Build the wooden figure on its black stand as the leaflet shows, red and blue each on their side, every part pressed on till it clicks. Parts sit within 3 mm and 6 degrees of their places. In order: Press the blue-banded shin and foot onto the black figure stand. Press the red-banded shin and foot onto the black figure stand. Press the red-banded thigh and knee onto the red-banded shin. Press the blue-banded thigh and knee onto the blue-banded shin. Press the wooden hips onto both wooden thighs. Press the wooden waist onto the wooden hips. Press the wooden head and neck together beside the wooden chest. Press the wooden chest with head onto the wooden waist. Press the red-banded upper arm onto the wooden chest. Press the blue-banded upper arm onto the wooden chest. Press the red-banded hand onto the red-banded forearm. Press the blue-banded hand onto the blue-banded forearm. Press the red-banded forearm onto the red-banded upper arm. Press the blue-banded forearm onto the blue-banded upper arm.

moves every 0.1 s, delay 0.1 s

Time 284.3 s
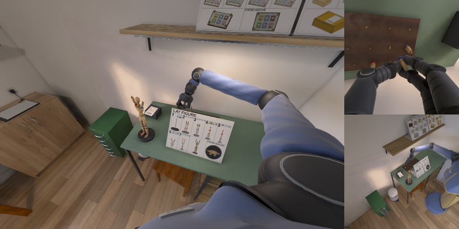C544 R520668449485594531409475534000t500491675i515511678m485503675e624589367 E478544

R481507505501506500500e484490513
R491507501500503500500e493494506
R497504499e499499501
R499501498t500506498i500489496m500499500
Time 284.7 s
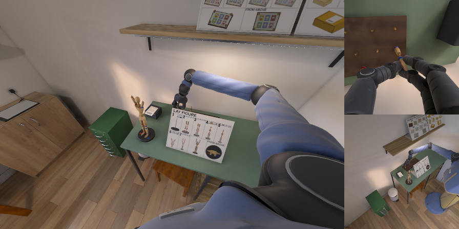C544 R515671450487594532412475540000t500491675i515511678m485503675e620586371 E478544

Rt500502500i500492497m500502502
Rm500502501
R499499499t500503499
R500502499500499502500t500504498
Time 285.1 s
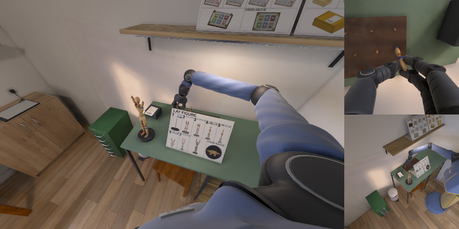C544 R515671450487594532412475540000t500489677i515511678m485505676e619586371 E478544

R501505499500498503500
R502506499t500505498m500499500
R500504499500499501500t500504498m500500501
R499503499
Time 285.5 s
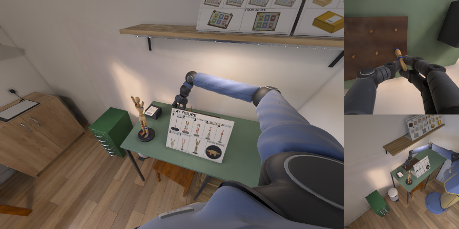C544 R515674451484594531412472538000t500489676i515511678m485505676e621587369 E478544

R499504499
hold
hold
hold
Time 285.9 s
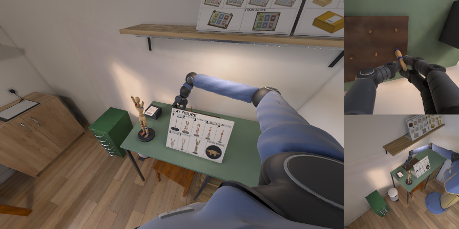C544 R515675451484594531412472538000t500489676i515511678m485505677e622588369 E478544

hold
R499502498t500505498i500491496m500499499
R499506498t500510496i500488495m500495497
R499507498t500511495i500487494m500494497
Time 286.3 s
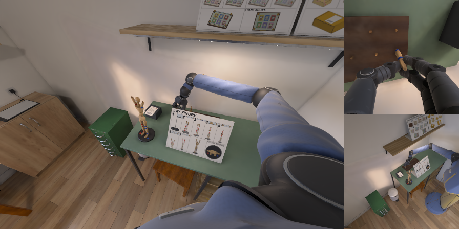C544 R515676451484594531412472538000t500490676i515511678m485505676e621589369 E478544

R500508498t500513494i500484493m500493496
R500509499t500514494i500481492m500491496
R500509499t500516492i500478490m500490495
Rt500520489i500478491m500488494
